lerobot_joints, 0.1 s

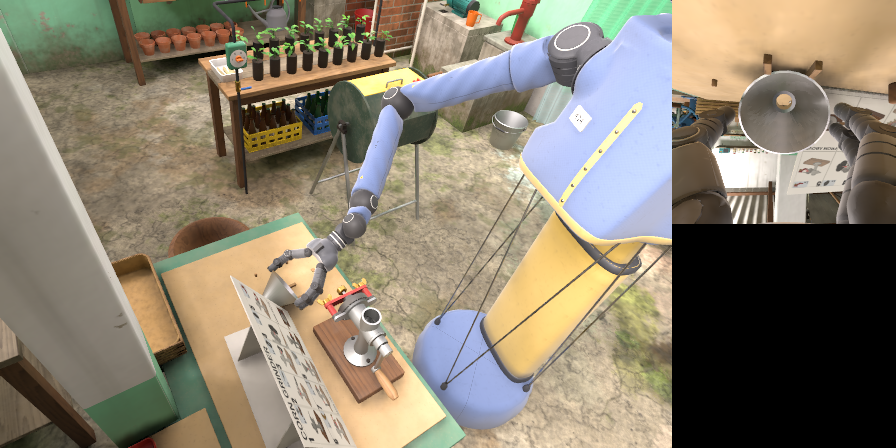R joints 47 38 -84 96 10 -37 -25, 903 -44 933, 82 35 -45, -39 92 0, 131, tips 0 -77 177, 15 76 178, -15 76 178. Torso joints 918. Base. Camera 1043 679 1964, -24 -65 -72, -96 25 9
{"j1.pos": 47.4, "j2.pos": 37.9, "j3.pos": -84.4, "j4.pos": 96.4, "j5.pos": 10.5, "j6.pos": -36.8, "j7.pos": -25.3, "grip.pos": 86, "thumb_x.pos": 0.0, "thumb_y.pos": -77.3, "thumb_z.pos": 177.1, "index_x.pos": 15.2, "index_y.pos": 75.9, "index_z.pos": 178.2, "middle_x.pos": -15.2, "middle_y.pos": 75.8, "middle_z.pos": 178.2, "t1.pos": 917.6, "forward.pos": 0.0, "left.pos": 0.0, "turn_left.pos": 0.0}

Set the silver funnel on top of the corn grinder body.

{"j1.pos": 47.5, "j2.pos": 36.8, "j3.pos": -84.2, "j4.pos": 94.4, "j5.pos": 10.0, "j6.pos": -36.0, "j7.pos": -25.1, "grip.pos": 87, "thumb_x.pos": 0.0, "thumb_y.pos": -78.6, "thumb_z.pos": 177.2, "index_x.pos": 15.2, "index_y.pos": 76.8, "index_z.pos": 178.3, "middle_x.pos": -15.2, "middle_y.pos": 76.7, "middle_z.pos": 178.3, "t1.pos": 917.6, "forward.pos": 0.1, "left.pos": 0.0, "turn_left.pos": 0.0}
